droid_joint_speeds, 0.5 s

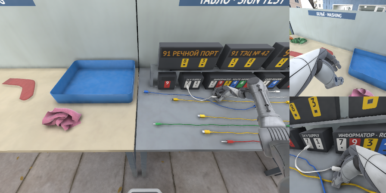R joints 35 42 3 50 82 -67 -11, 718 -490 825, 1 65 -76, 100 -1 0, 12, tips 16 30 122, 18 70 123, 7 47 80, -11 44 71. L joints 40 131 -85 115 48 12 111, 452 642 1105, 41 -49 -77, -77 -64 0, 28, tips 15 -29 134, 25 -72 136, 6 -72 135, -11 -73 131. Torso joints 736. Base. Head 0 46. Camera 134 1 1435, 69 0 -72, 0 -100 0

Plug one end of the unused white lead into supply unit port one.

[0.01, 0.00, 0.00, -0.01, 0.00, 0.00, -0.01, 0.95, 0.002, 0.011, 0.000, 0.001, -0.008, 0.000, 0.000, 0.000, 0.000, 0.000, 0.000, 0.000, 0.00, 0.00, 0.01, 0.00, 0.00, 0.00, 0.00, 0.73, 0.000, 0.000, 0.000, 0.000, 0.000, 0.000, 0.000, 0.000, 0.000, 0.000, 0.000, 0.000, -0.001, 0.000, 0.000, 0.000, 0.00, 0.00]
